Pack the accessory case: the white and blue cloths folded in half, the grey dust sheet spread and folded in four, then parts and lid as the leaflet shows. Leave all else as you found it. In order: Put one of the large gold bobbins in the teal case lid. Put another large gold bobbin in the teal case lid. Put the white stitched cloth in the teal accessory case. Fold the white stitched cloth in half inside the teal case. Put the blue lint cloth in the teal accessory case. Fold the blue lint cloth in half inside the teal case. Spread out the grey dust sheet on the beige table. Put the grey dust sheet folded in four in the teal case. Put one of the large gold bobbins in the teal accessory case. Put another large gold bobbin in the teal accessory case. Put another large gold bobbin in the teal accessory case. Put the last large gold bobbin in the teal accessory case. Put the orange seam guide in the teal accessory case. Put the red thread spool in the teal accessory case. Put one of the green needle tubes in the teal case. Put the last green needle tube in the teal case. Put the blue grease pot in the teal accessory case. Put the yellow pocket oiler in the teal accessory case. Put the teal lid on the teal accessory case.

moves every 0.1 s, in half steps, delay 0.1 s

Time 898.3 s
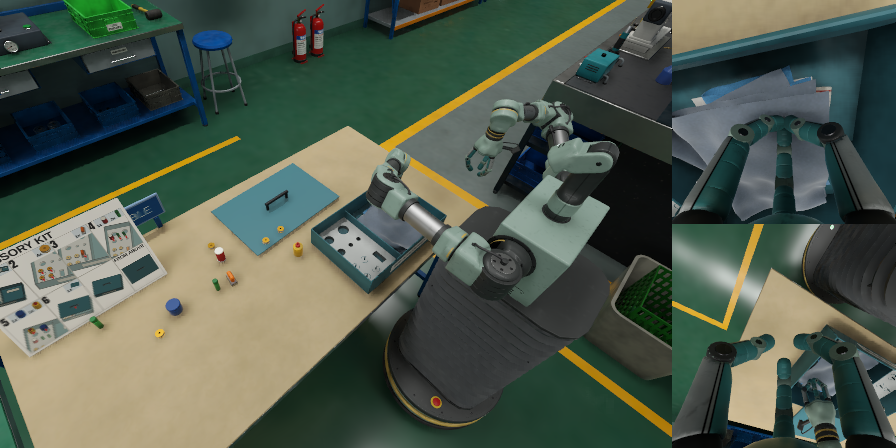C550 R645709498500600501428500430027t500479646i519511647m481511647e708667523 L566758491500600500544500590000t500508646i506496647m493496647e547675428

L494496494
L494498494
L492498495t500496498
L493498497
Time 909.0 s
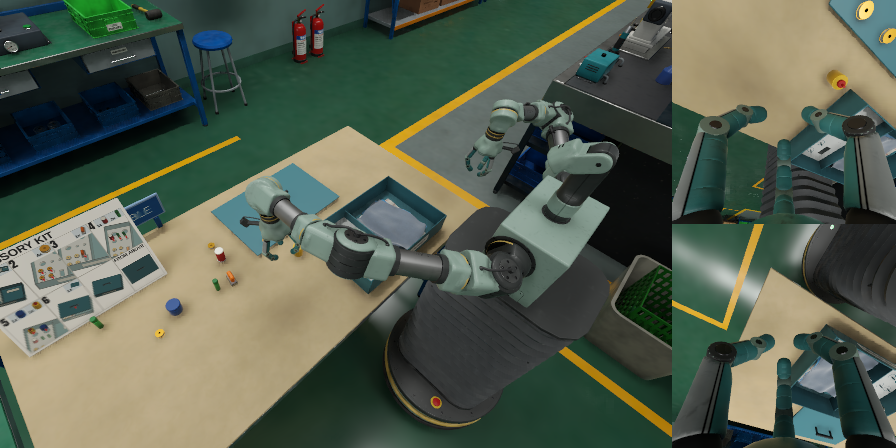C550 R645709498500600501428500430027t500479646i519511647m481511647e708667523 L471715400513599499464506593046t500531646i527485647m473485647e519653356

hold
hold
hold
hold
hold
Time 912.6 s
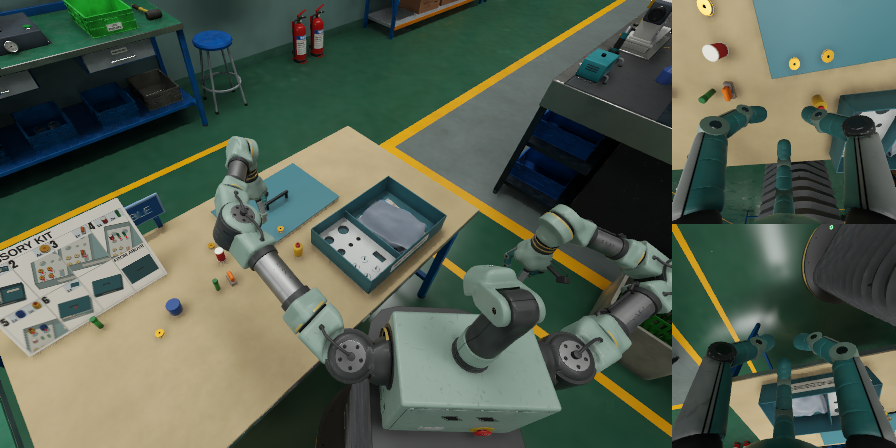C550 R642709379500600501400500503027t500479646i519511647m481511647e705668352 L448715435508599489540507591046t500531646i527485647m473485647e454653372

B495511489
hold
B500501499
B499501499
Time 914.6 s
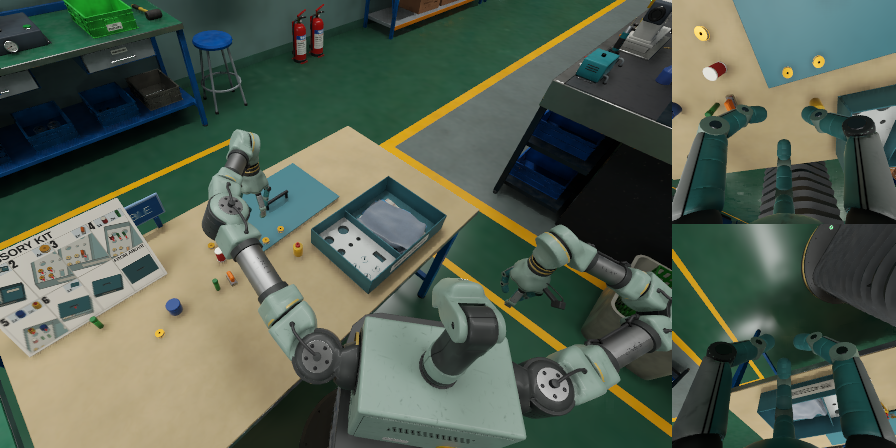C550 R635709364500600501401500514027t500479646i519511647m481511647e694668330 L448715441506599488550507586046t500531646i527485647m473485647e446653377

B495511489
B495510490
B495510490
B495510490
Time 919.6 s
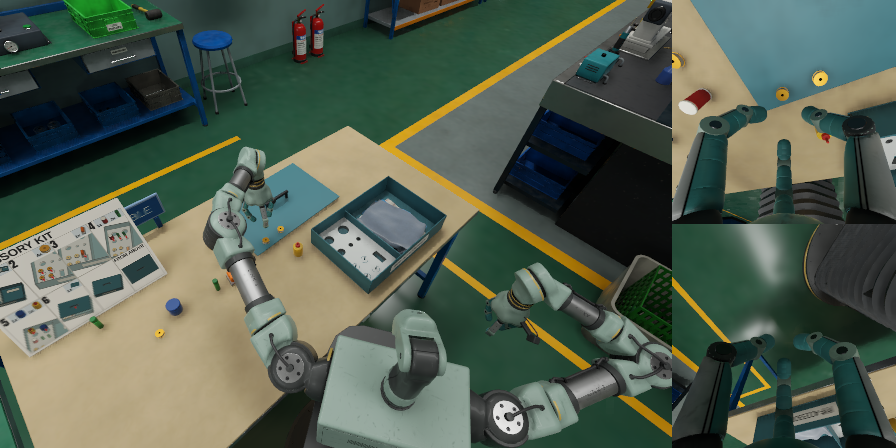C550 R627729352500600501403500523027t500479646i519511647m481511647e682687312 L448734446505599488558507581046t500531646i527485647m473485647e440673383

hold
L501502497t500498500i499501500m501501500
L501508494t500496499i493504498m507504498
L502524492t500498500i499501500m501501500
L501542490t500495499i493504498m507504498
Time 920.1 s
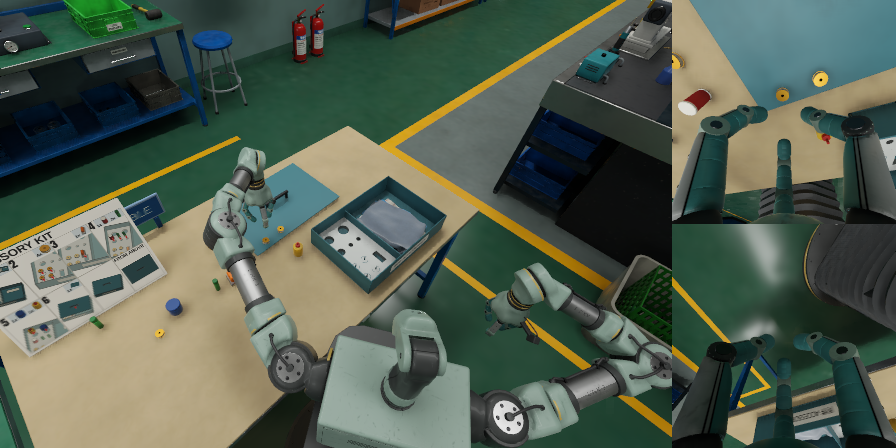C550 R627729352500600501403500523027t500479646i519511647m481511647e682687312 L448735446505599488558507581042t500529646i525486646m475486646e440673383

L502558489t500501501i502499501m498498501
L501568487
L501570487t500502501m496498501
L501566487
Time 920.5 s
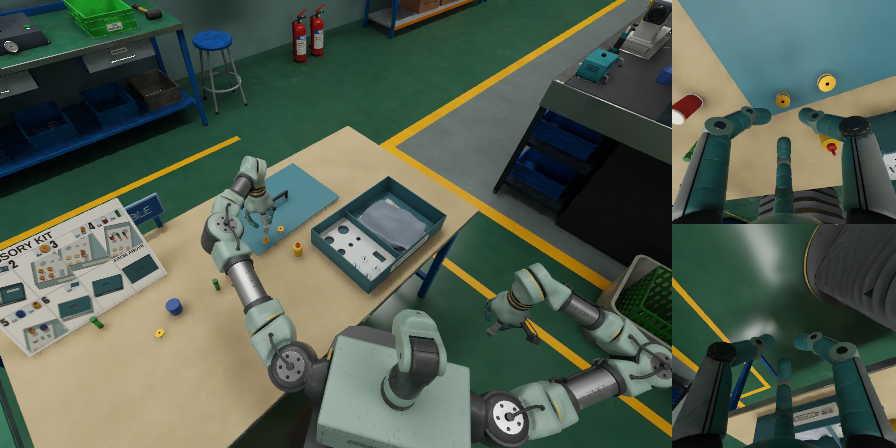C550 R627729352500600501403500523027t500479646i519511647m481511647e682687312 L449744445505599487558507581039t500528646i523487646m477486646e438678382

L502554489500502500500
L504544491
L503532493
L503526493
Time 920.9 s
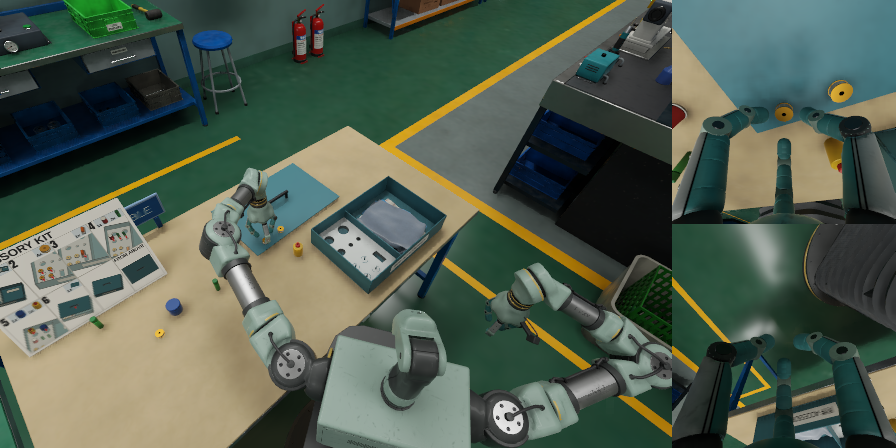C550 R627729352500600501403500523027t500479646i519511647m481511647e682687312 L449754444505599487558508581041t500529647i525486647m475486647e436683382

L501522494
L501518494
L501512494
L501506494
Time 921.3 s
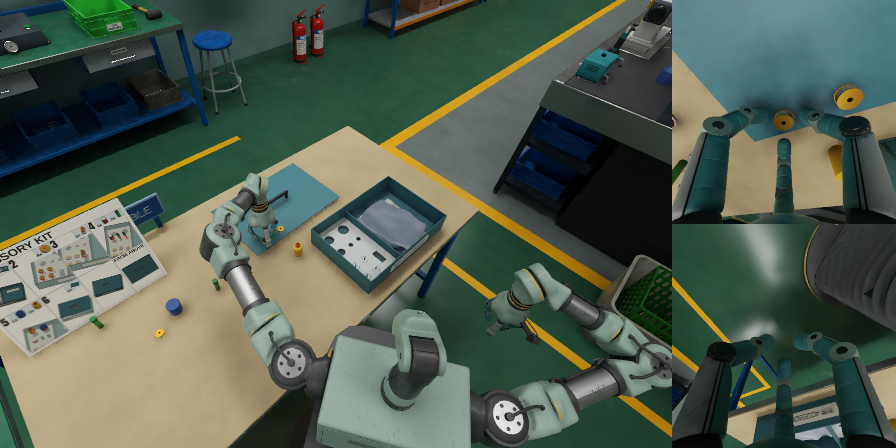C550 R627729352500600501403500523027t500479646i519511647m481511647e682687312 L449759443505599487559508581041t500529647i525486647m475486647e436685382

hold
hold
Lt500496500i496502500m504502500
Lt500495500
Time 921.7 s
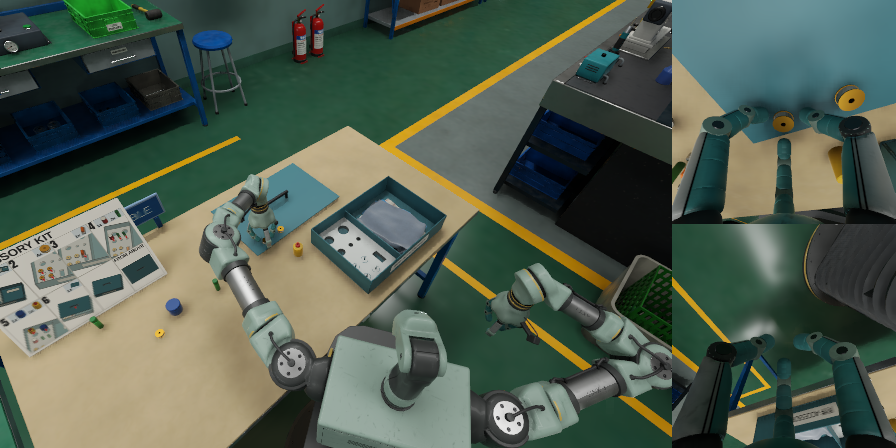C550 R627729352500600501403500523027t500479646i519511647m481511647e682687312 L449759443505599488559507581041t500528647i525486647m475486647e435685382

Lt500495500i496502500m504502500
Lt500495500i496502500m504502500
R499498498 Lt500496500i496502500m504502500
Lt500496500i496502500m504502500
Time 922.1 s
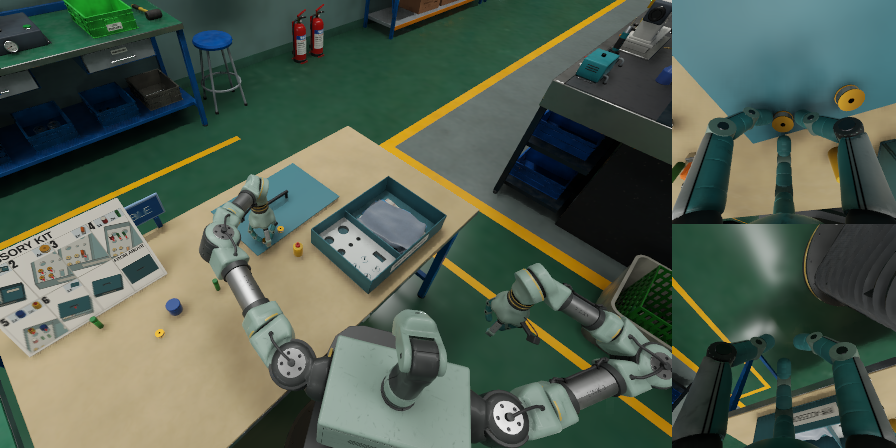C550 R627729352500600501403500523027t500479646i519511647m481511647e682687312 L449759443505599488559507581029t500522646i520489646m480488647e435685382

Lt500496500i496502500m504502500
Lt500496500i496502500m504502500
Lt500498500i499501500m502501500
Lt500498499i496502498m504503498
Lt500495497i492505496m508505495
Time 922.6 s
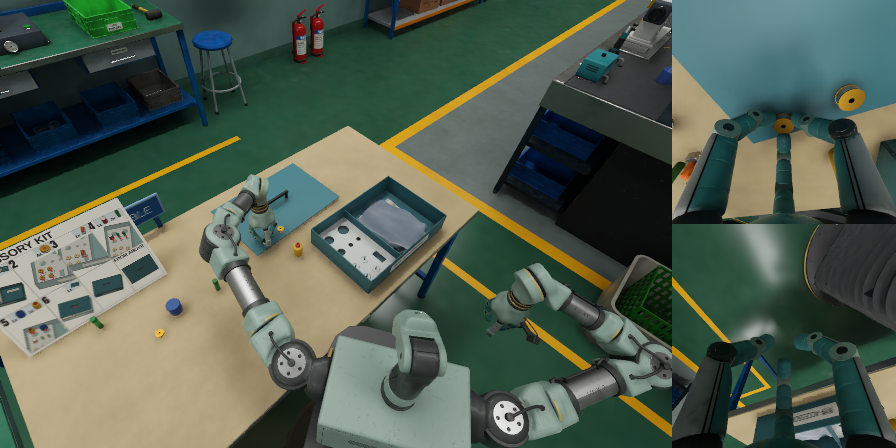C550 R627729352500600501403500523027t500479646i519511647m481511647e682687312 L449759443505599488559507581022t500518647i516490647m483490647e435685382

Lt500492496i489507494m511507494
Li490506495m510506495
Lm510505495
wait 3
L499498498
L499494498
L499490498
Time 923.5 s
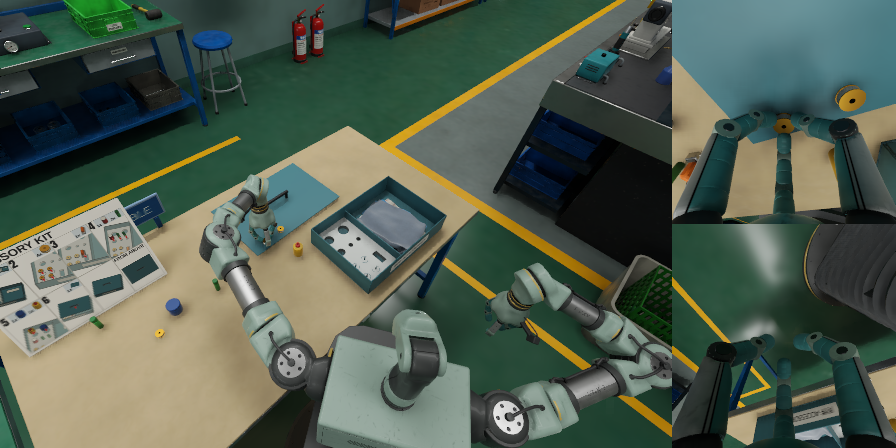C550 R627729352500600501403500523027t500479646i519511647m481511647e682687312 L449760443505599487559507581020t500518646i515491646m484491646e435685382

L501484497
L501480497
L504474495t500494498i493506496m504502499
L507468496t500496498i495506497m502501499
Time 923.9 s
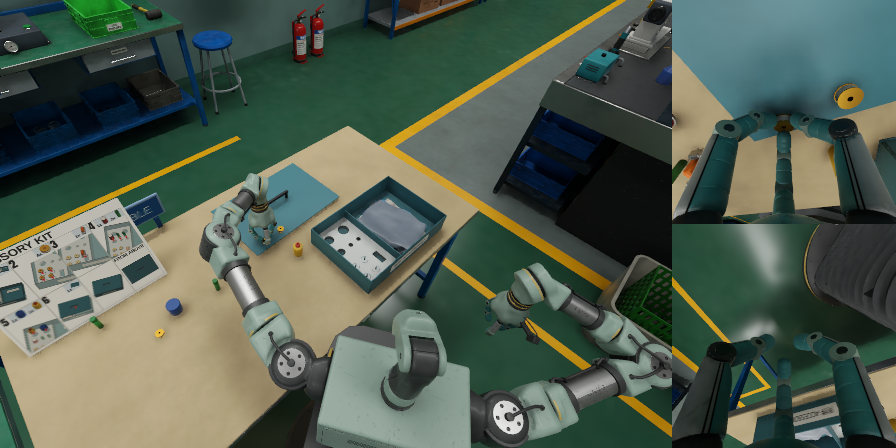C550 R627729352500600501403500523027t500479646i519511647m481511647e682687312 L449758443505599487559507581017t500517645i514490646m487492645e435685382

L515458493
L523448492i496506497
L534438490
L543432489
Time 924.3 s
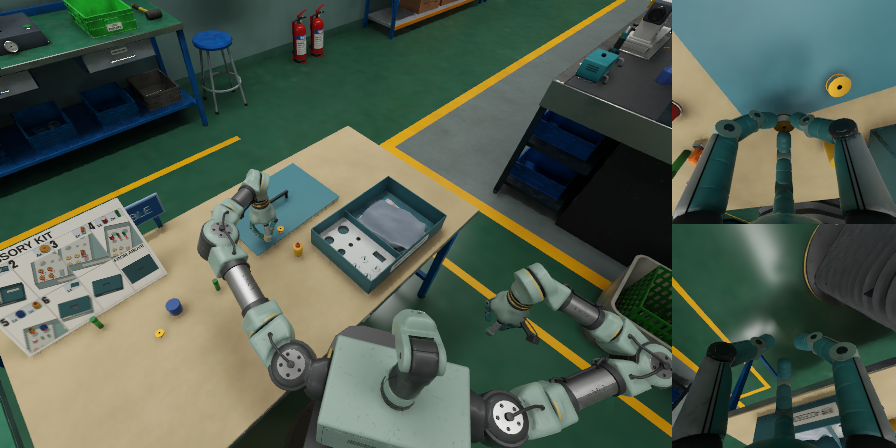C550 R627729352500600501403500523027t500479646i519511647m481511647e682687312 L451752442505599487559507581017t500517645i514491646m487492645e435681381

L554432487
L563438488499502498500
L578448488497506499500t500496499m504503498
L590458488497508499500i496500499m506504498
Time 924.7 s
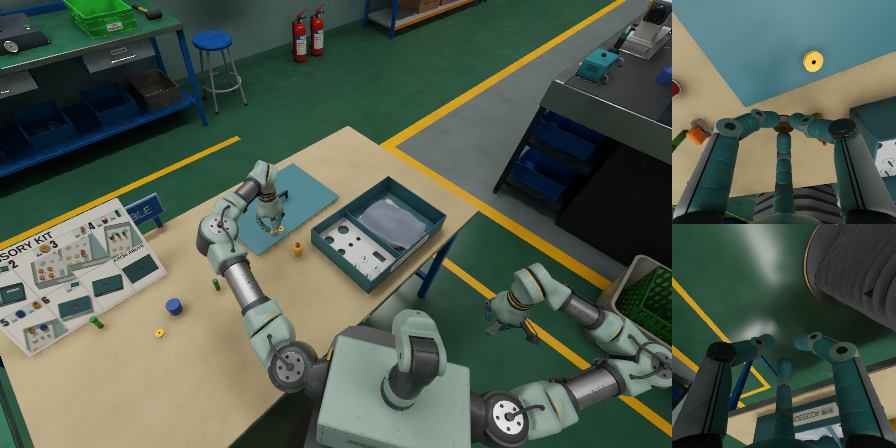C550 R627729352500600501403500523027t500479646i519511647m481511647e682687312 L459741441505599487559507581016t500515645i514495644m485491646e436675381

L601466488497510499500
L608472488496510498500t500498499i496499499m506504497
L611472488496512498500i495500499
L610474489496512498500m507505496
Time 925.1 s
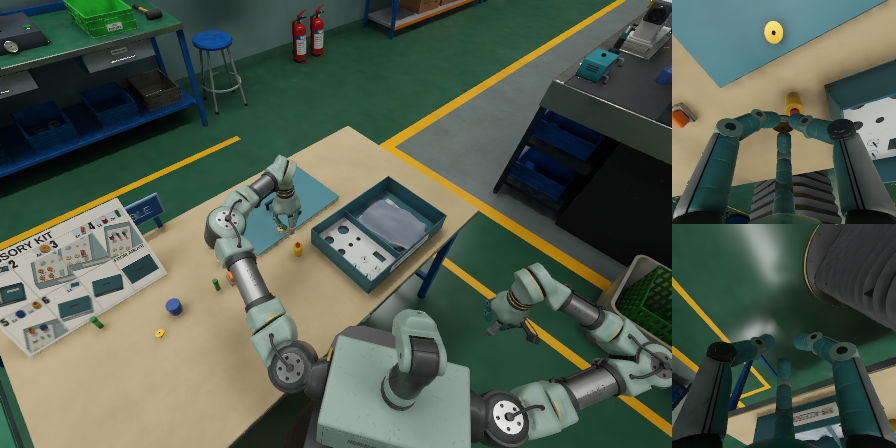C550 R627729352500600501403500523027t500479646i519511647m481511647e682687312 L475736439505599485563508577016t500515645i514494645m485491646e442671383

L609476485497512499500
L609480481497512499500i495500498
L606488473497512499500t500497499m508504496
L605494464496512498500i494499498
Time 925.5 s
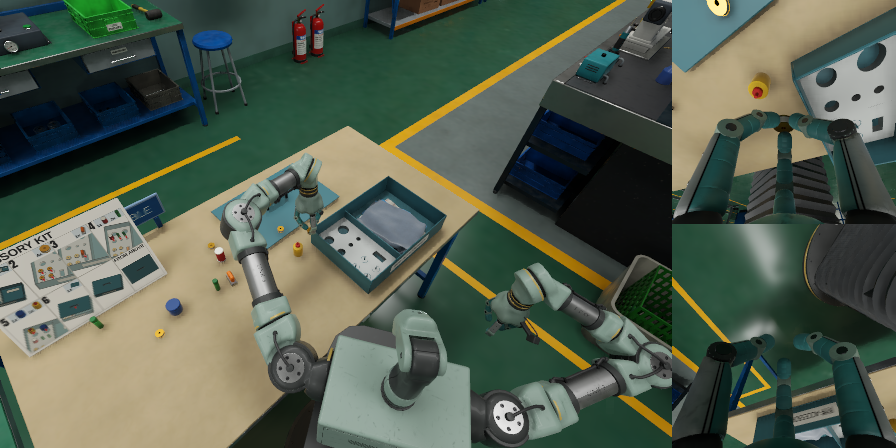C550 R627729352500600501403500523027t500479646i519511647m481511647e682687312 L493732437504599483568510572016t500515645i514494645m484492646e451669388

L602502456496512498500m509505495
L600504453496512498500
L602506452496514498500m510505495
L601506450496514498500i494500498
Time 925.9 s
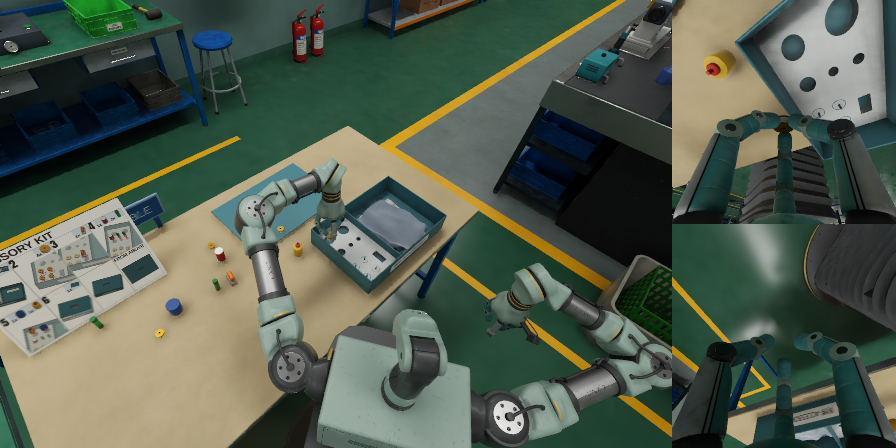C550 R627729352500600501403500523027t500479646i519511647m481511647e682687312 L511732430503598481573511567015t500515645i513493645m484492646e459668391

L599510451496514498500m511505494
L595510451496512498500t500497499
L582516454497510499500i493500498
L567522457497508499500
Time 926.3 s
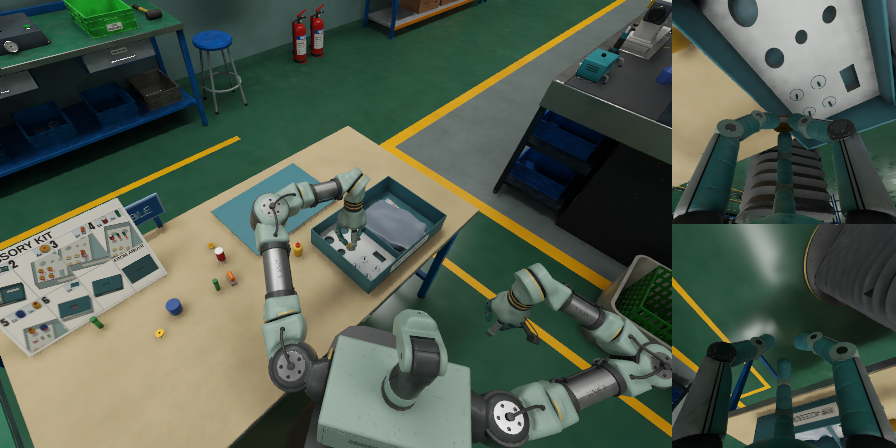C550 R627729352500600501403500523027t500479646i519511647m481511647e682687312 L528734422502598479578512561015t500514645i513493645m484492646e468669394

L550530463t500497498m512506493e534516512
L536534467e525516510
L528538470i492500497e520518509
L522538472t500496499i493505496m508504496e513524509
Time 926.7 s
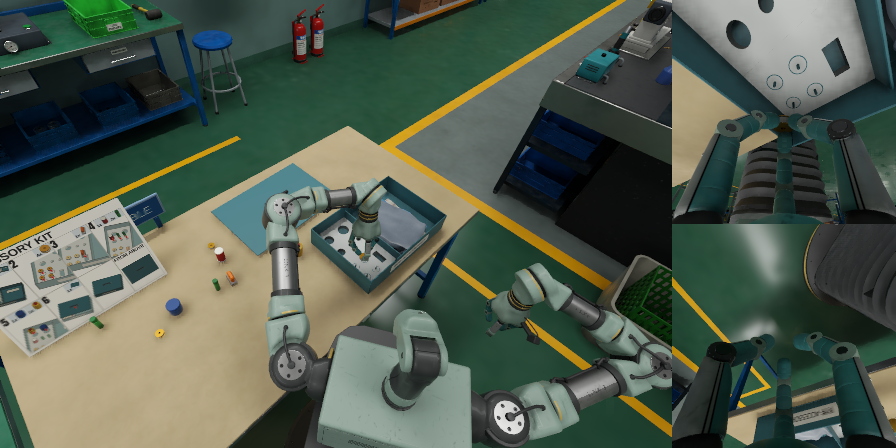C550 R627729352500600501403500523027t500479646i519511647m481511647e682687312 L538738415501597477581512558012t500514644i512493645m487493645e475671396

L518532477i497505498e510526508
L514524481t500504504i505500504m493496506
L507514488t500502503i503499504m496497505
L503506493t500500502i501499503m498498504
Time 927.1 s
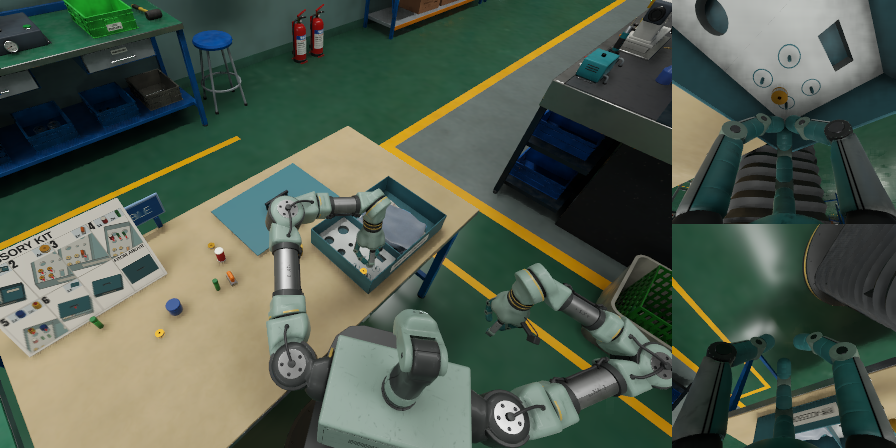C550 R627729352500600501403500523027t500479646i519511647m481511647e682687312 L541744411501597477581512558003t500511644i508496643m492496643e476675397

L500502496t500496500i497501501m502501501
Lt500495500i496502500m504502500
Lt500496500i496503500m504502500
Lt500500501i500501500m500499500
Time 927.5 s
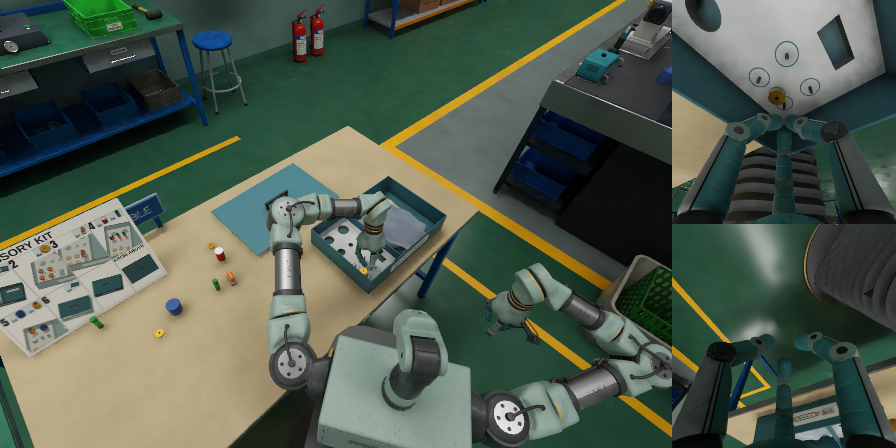C550 R627729352500600501403500523027t500479646i519511647m481511647e682687312 L542745410502597477581512558003t500510646i508495647m491495647e477675398

Lt500512500i510494500m490494500
Lt500516500i514492500m486492500
L497502499503500501500
L496506500505502504500
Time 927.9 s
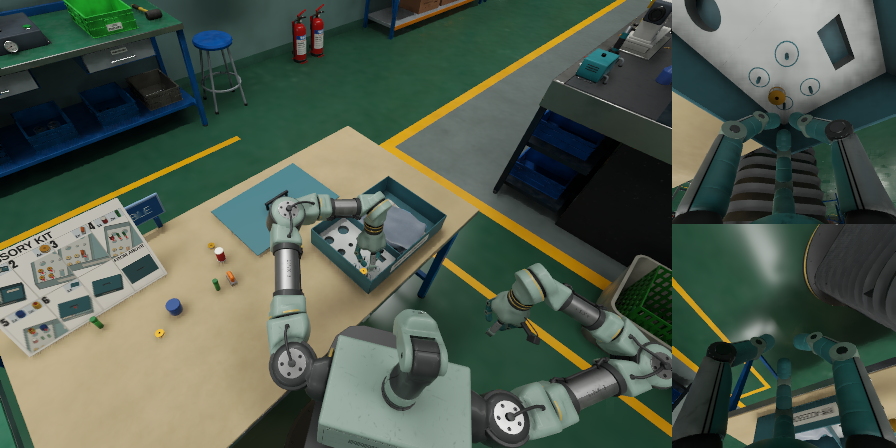C550 R627729352500600501403500523027t500479646i519511647m481511647e682687312 L542745410502597477581512558019t500519647i514492647m485491646e477675398

L496510500508502505500i503498500
L493510500509504506500
L494510502509504506500
L494512502509504506500
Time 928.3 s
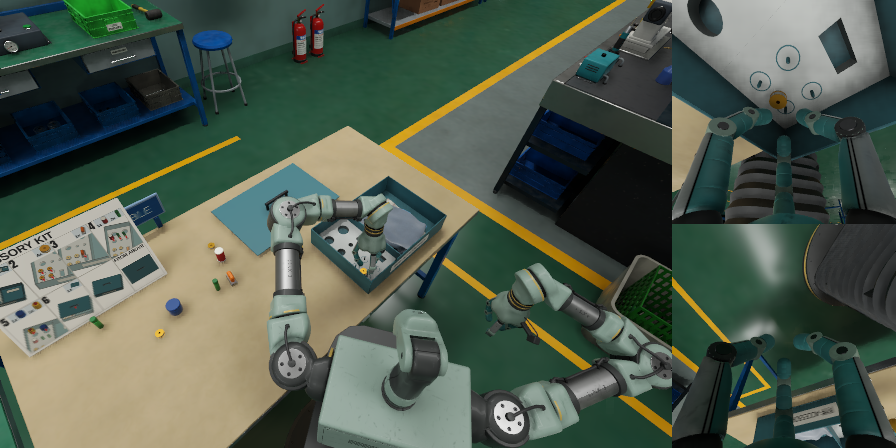C550 R627729352500600501403500523027t500479646i519511647m481511647e682687312 L542747411499598481581512557033t500525647i521488647m478488647e477675398

L494512502509502504500
L493514500509502504500
L493512500508502505500
L494512502509502506500
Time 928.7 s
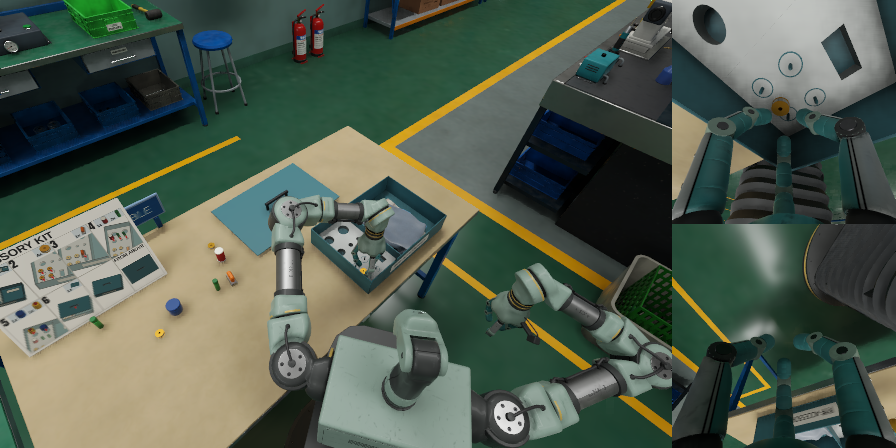C550 R627729352500600501403500523027t500479646i519511647m481511647e682687312 L541750411496599486582511557034t500525647i521488647m478487647e478675398

L496508500
L497504499504502502500
L497500499503502501500
hold
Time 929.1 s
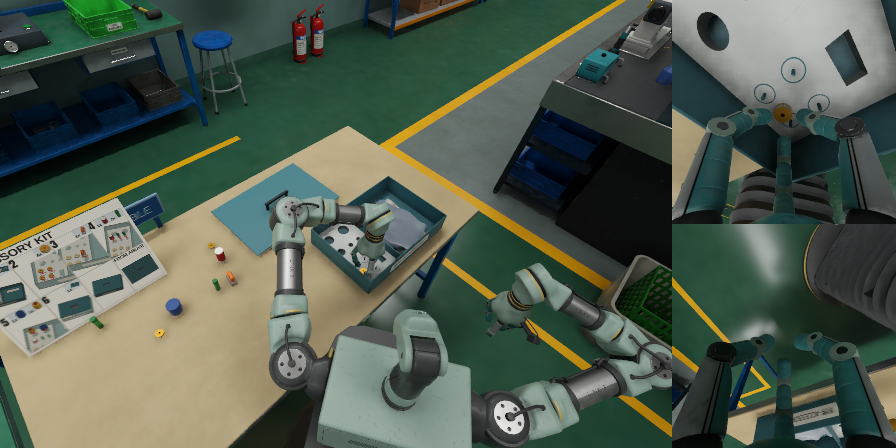C550 R627729352500600501403500523027t500479646i519511647m481511647e682687312 L540752412493599490582512556034t500525647i521488647m478487647e479675398

hold
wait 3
L496498498
L494498499
hold
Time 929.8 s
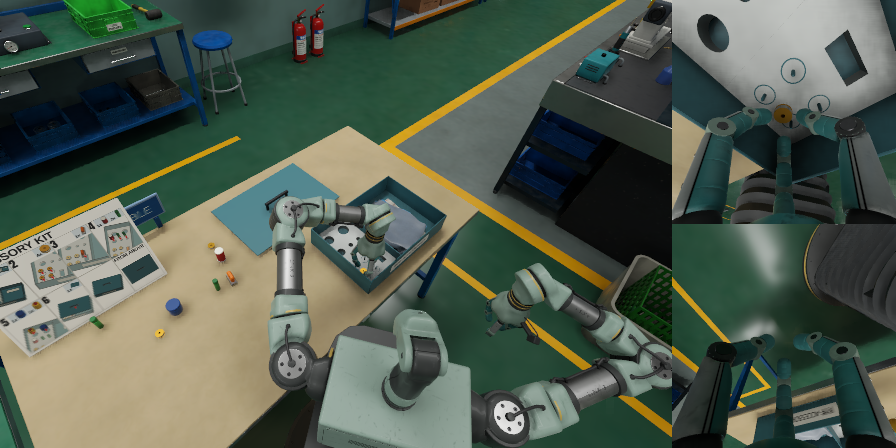C550 R627729352500600501403500523027t500479646i519511647m481511647e682687312 L540752412493599490582511556034t500525647i521488647m478487647e479675398

hold
hold
L499500498
L498502497
L498508497
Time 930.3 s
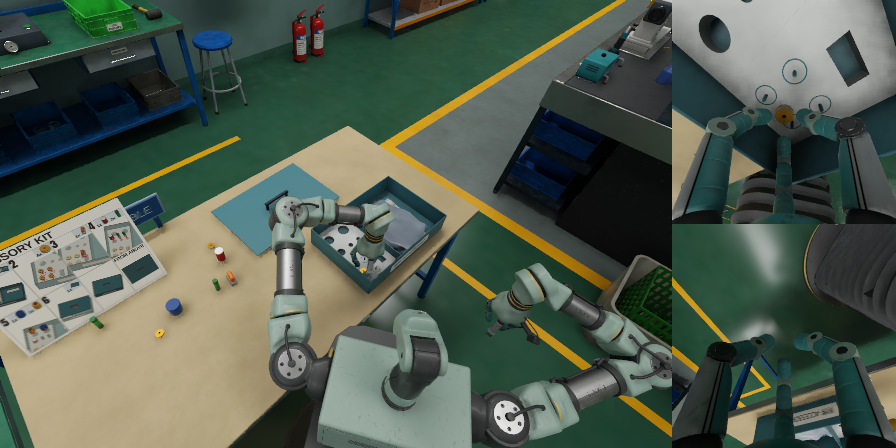C550 R627729352500600501403500523027t500479646i519511647m481511647e682687312 L540752412493599490582511556034t500525647i521488647m478487647e478675398

L498512497
L498516497
L498518497
L498516497
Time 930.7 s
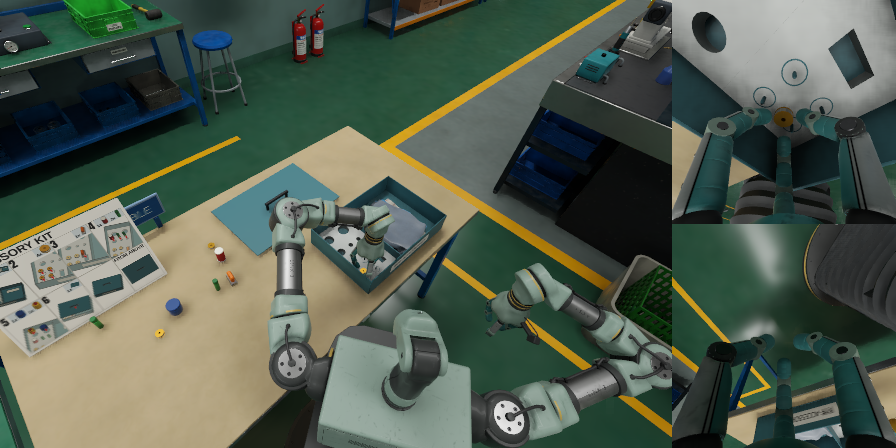C550 R627729352500600501403500523027t500479646i519511647m481511647e682687312 L540754412493599490582511556034t500525647i521488647m478487647e479676398

L498512497502500499500
L498508497
L496506498
L496504498502500499500
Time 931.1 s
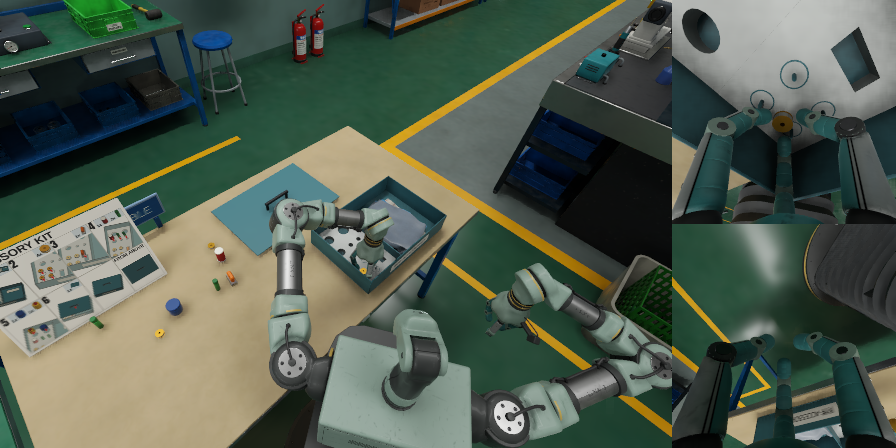C550 R627729352500600501403500523027t500479646i519511647m481511647e682687312 L540756412493599491582511556034t500525647i521488647m478488647e479678398

L496504498
hold
Lt500501500
hold
Lm501499499
Lt500502501
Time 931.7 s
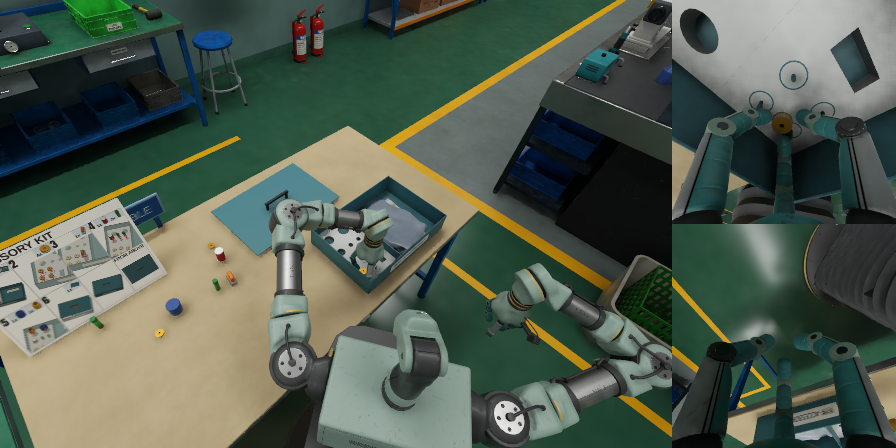C550 R627729352500600501403500523027t500479646i519511647m481511647e682687312 L540757412494599492582510556032t500524646i521487647m479489646e478678398

hold
Lt500497501i495503500m504501501
Lt500496501m503501501
Lt500495500m504502500
Lt500495500i495503500m505503500
Lt500495500i495503500
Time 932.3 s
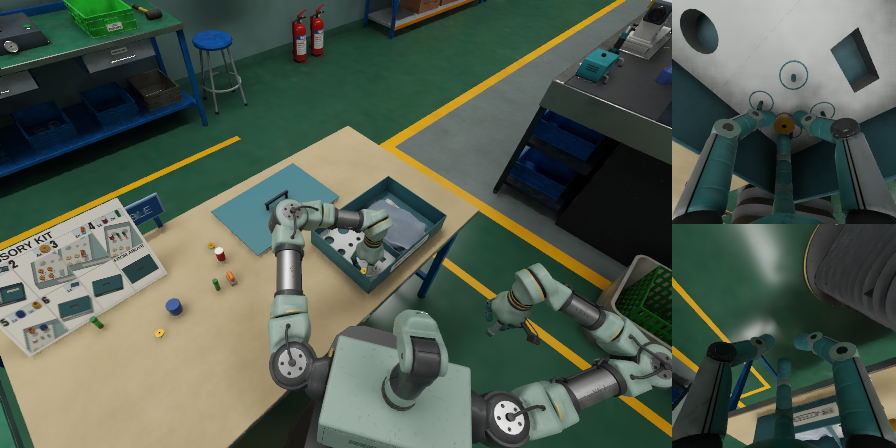C550 R627729352500600501403500523027t500479646i519511647m481511647e682687312 L540757412494599492582510556024t500520646i517490647m482489647e478678398

Lt500499500i498502499m501501499
Lt500497498i494504496m506504496
Lt500496498
Lt500496498
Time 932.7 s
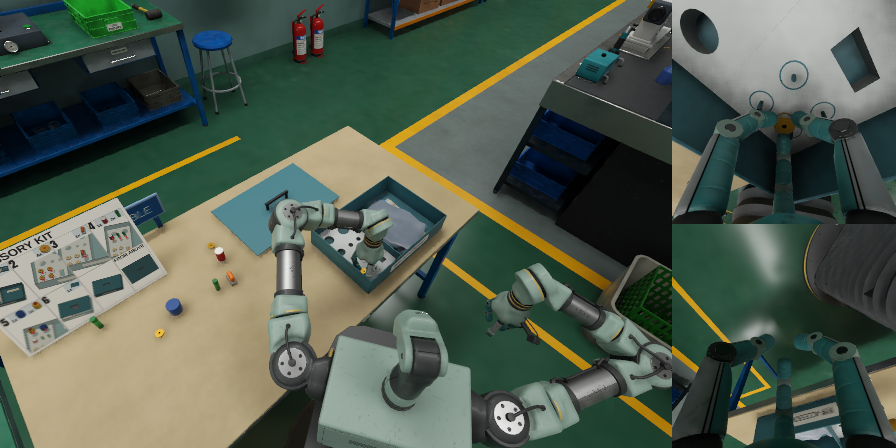C550 R627729352500600501403500523027t500479646i519511647m481511647e682687312 L540757412494599492582510556021t500519646i515491647m484490646e478678398

Lm505503498
hold
hold
L496502498500500500500t500497499i495502498m504503498
L496502498502500499500t500498499i496501498m503503498
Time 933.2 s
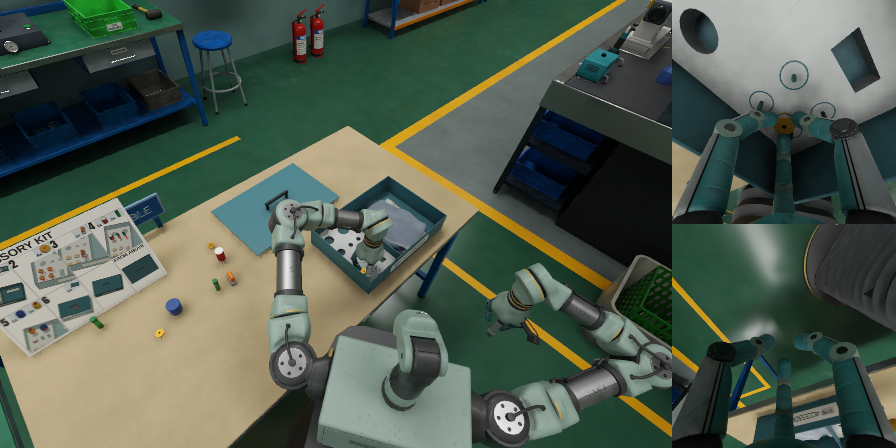C550 R627729352500600501403500523027t500479646i519511647m481511647e682687312 L540757412494599492582510556021t500518646i515491646m484490646e478678398

L496502498503500498500i497501499m502503499
L496504498t500499500m502502499
L496504498503498498500
hold
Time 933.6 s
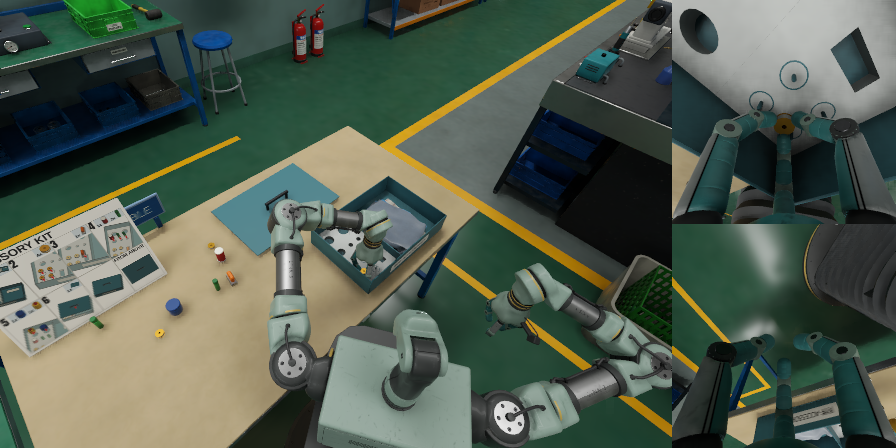C550 R627729352500600501403500523027t500479646i519511647m481511647e682687312 L540757412495600493583508556021t500518646i516491647m483490646e477679398

L496504498502500499500i497502499
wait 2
L496502498m503502499
L496500498t500498499i496503498m504502498
L496494498500498500500
L496486498
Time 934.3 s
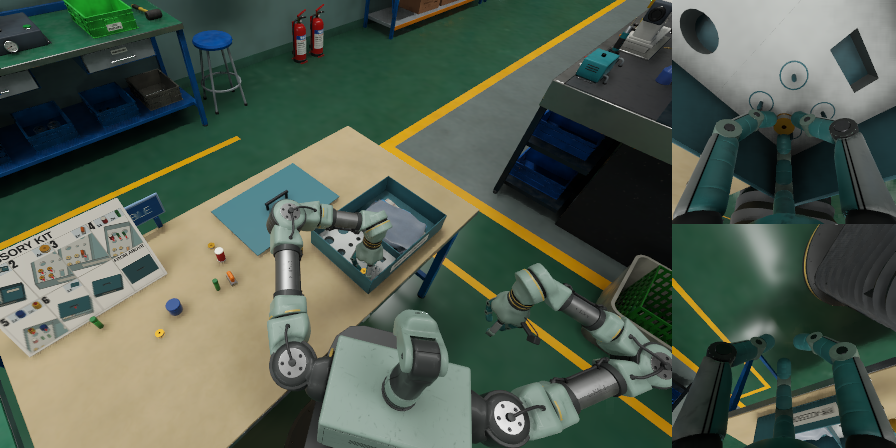C550 R627729352500600501403500523027t500479646i519511647m481511647e682687312 L540757412495600494582507556021t500518646i516491647m483490646e477679398

L497478499500496500500
L499474498m504502499
L499474498498496501500
L497476499498496501500
